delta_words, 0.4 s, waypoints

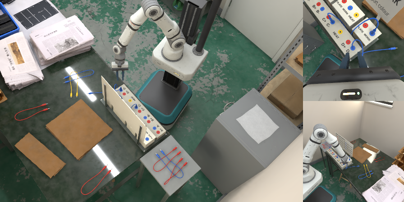R -37 1747 1152, 6 87 -49, -99 0 -12, 25. Base. Camera 1888, 9 87 49, 99 -10 0

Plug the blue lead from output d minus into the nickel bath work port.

R left 50 up 10 away 20 tipaway 21 ccw 16 tipleft 6 B500500500
